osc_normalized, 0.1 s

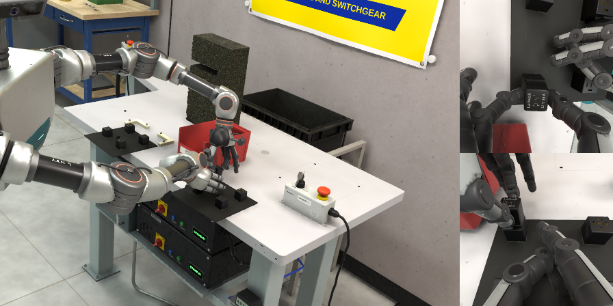R 608 328 42, 51 68 -53, 80 -60 2, 0, tips 0 25 136, 23 9 155, 0 32 156, -23 9 155. L 615 392 62, -3 -26 -97, -66 -72 21, 21, tips 0 19 145, 23 -78 145, 0 -20 147, -23 -79 145. Base. Camera 631 -1261 921, 1 90 -43, 99 4 12

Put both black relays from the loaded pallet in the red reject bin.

[0.000, 0.000, 0.000, 0.000, 0.000, 0.000, 1.00, 0.000, 0.007, -0.002, 0.000, 0.000, 0.000, 0.000, 0.000, 0.000, 0.000, 0.000, 0.000, -0.007, -0.008, 0.001, 0.061, -0.064, -0.001, 0.90, 0.000, 0.000, 0.000, 0.000, 0.000, 0.000, 0.000, 0.000, 0.000, 0.000, 0.000, 0.000, 0.000, 0.000, 0.000]
